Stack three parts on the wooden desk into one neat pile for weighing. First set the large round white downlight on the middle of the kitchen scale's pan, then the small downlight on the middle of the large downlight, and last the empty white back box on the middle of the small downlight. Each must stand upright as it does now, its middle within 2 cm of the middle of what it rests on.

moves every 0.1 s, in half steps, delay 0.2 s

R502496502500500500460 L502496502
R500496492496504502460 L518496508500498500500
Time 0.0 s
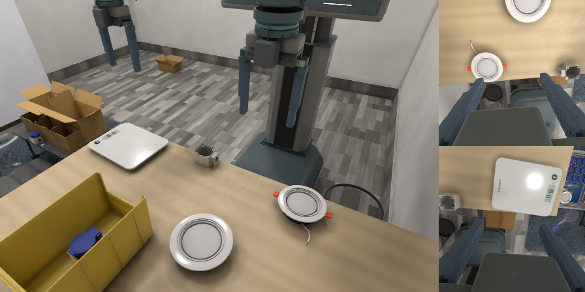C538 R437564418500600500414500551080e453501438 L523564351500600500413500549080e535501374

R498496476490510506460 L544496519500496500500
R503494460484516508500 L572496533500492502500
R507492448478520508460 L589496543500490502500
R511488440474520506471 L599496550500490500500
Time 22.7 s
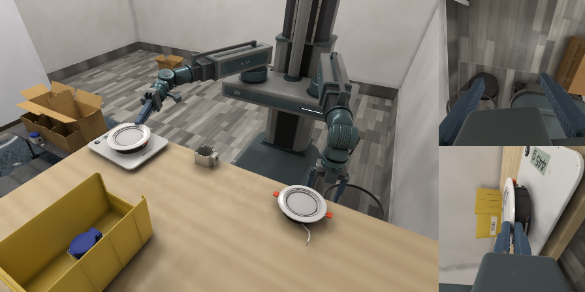C538 R431618430474523406506597522005e468603503 L583666391500600499403500525080e589603416

R500506500504498498508
hold
hold
R502500504
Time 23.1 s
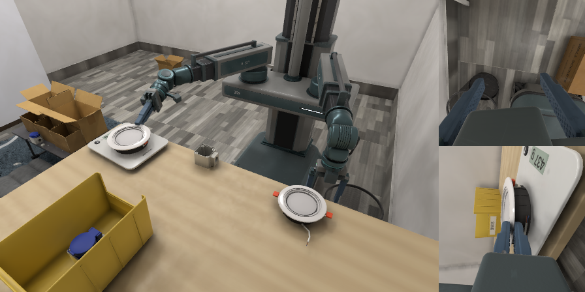C538 R431619430475524406506597523013e467603503 L583666391500600499403500525080e589603416

R508492522498500502500
R511486540496500502500
R513484546494500502500
R511484540494500502500
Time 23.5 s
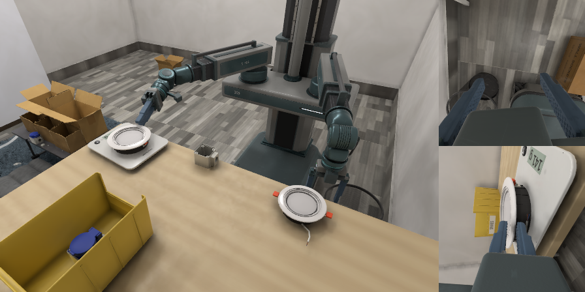C538 R432618435474523406506597522013e469603507 L583666391500600499403500525080e589603416

R508488524
R504494508498500500500
hold
hold
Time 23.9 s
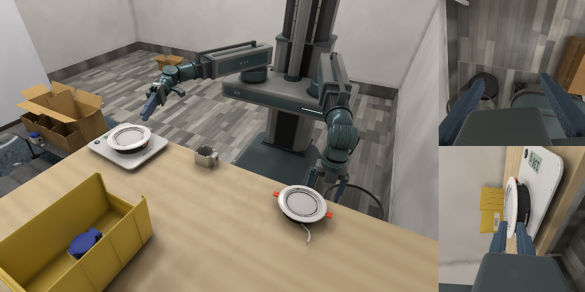C538 R434616440474520405505598519013e471603512 L583666391500600499403500525080e589603416

hold
R504478494490498502509
R512458482482496504500
R537456461482492504500
R563464441484488504500
R579472431490486502500
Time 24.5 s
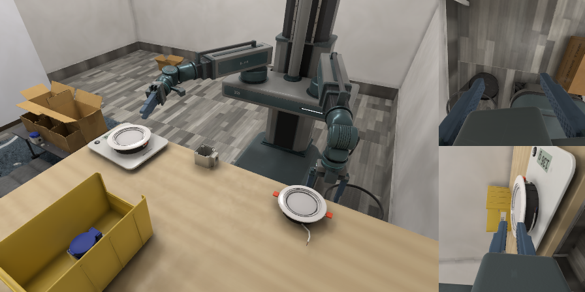C538 R435611437476512404503599511013e472603509 L583666391500600499403500525080e589603416

R587482431492484502500
R591488435496484502500
R593492439498484500500
R595496443500482500500
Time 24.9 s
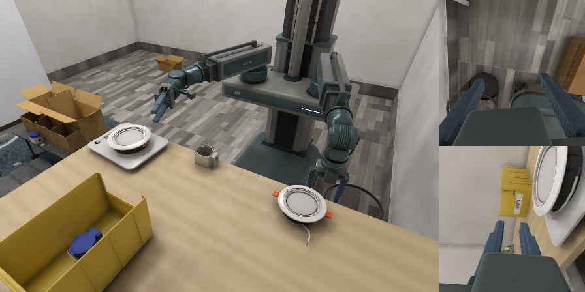C538 R452607422486504401501600504022e481603499 L583666391500600499403500525080e589603416

R597496445500482500500
R599496450500484500500
R601496454500484500500
R605498460500482500500
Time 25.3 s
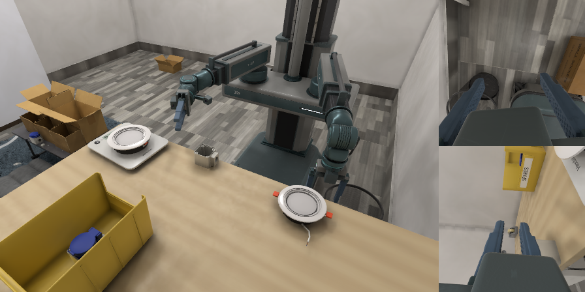C538 R472606409498504400500600504022e491603490 L583666391500600499403500525080e589603416

R605498462500482500500
R605496466500484500500
R605496468500484500500
R607496468500482500500
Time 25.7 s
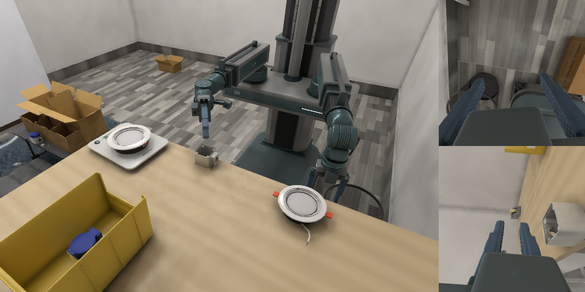C538 R495606400510504401500600504022e503603482 L583666391500600499403500525080e589603416

R607498468500482500500
R605498466500484500500
R603496462500484500500
R593498449500484500500
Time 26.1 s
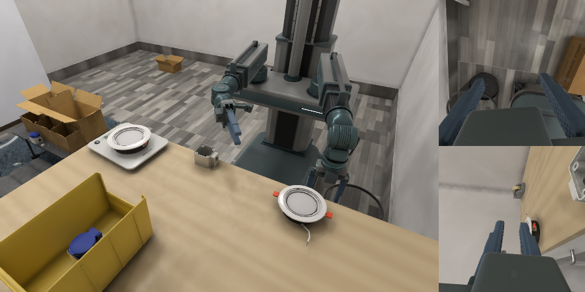C538 R518606392522504403499600504022e514603475 L583666391500600499403500525080e589603416

R581502439502486502500
R561520439510490504500
R543538453518492506500
R520542478520496506500
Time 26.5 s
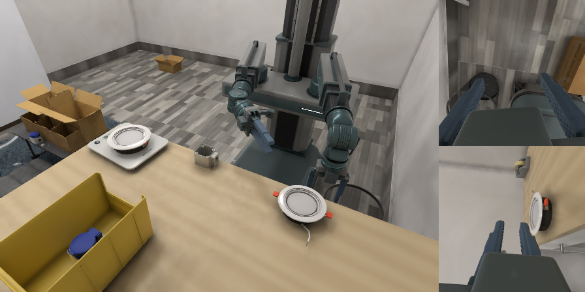C538 R536607380532506405498600505022e523603462 L583666391500600499403500525080e589603416

R504536498518498506500
R498522506
R498506504504500502500
hold
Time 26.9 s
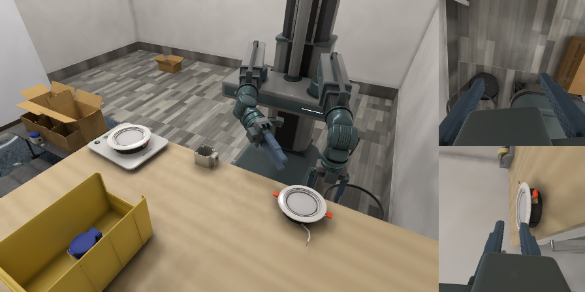C538 R540616375534519408494598518022e524603457 L583666391500600499403500525080e589603416

hold
R506514486508500502500
R510530472514500506500
R515532462516500506500
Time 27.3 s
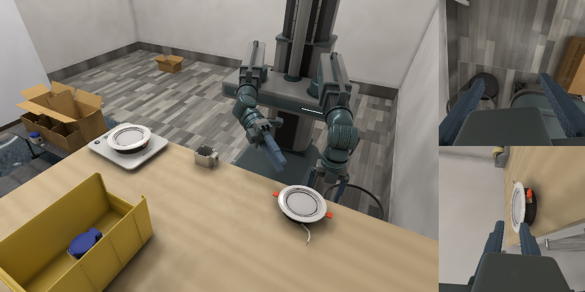C538 R540617375534520408493598519022e524603456 L583666391500600499403500525080e589603416

R515526460512500504500
R517514462508500502500
R512504470
R506498484
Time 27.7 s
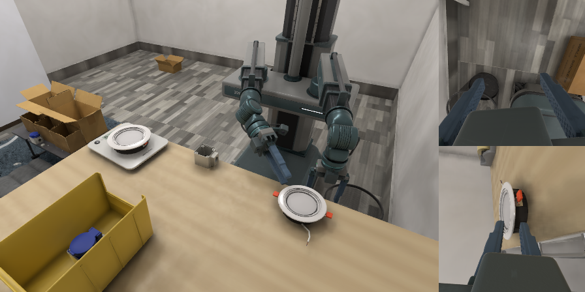C538 R544623366533531411490595529022e527603446 L583666391500600499403500525080e589603416

hold
hold
R502496502500500500478
hold
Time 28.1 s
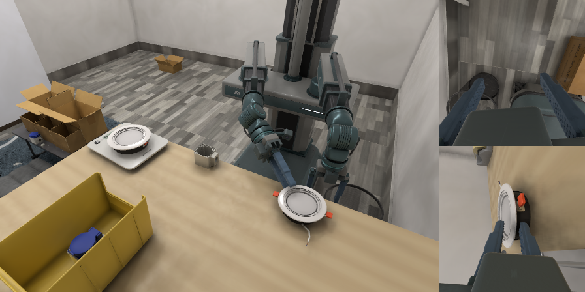C538 R544624363533532411490595530022e528603444 L583666391500600499403500525080e589603416

hold
hold
hold
hold
hold
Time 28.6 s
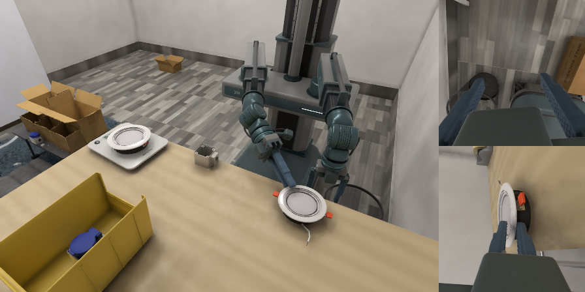C538 R545623363533531411490595530006e528603444 L583666391500600499403500525080e589603416

hold
R500492502498500500500
R500480500492500498500
R500464500486500496500
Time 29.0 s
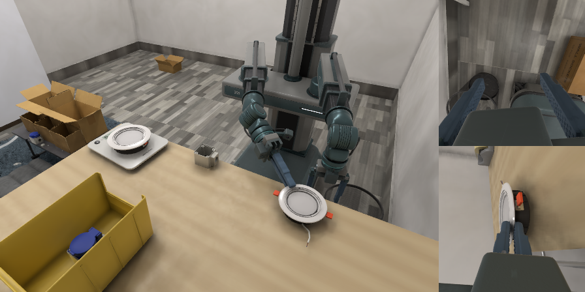C538 R545623363533530411490595529005e528603444 L583666391500600499403500525080e589603416

R500452500480500494500
R500446500478500492500
R500444502478500490500
R500448504480500492500
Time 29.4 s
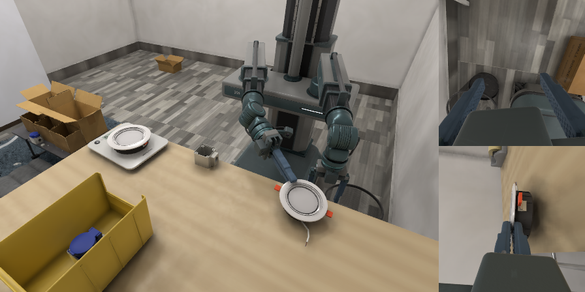C538 R545615363534519408493598517003e527603445 L583666391500600499403500525080e589603416

R500456506482500494500
R498470504488500496500
R498484504
R500492502
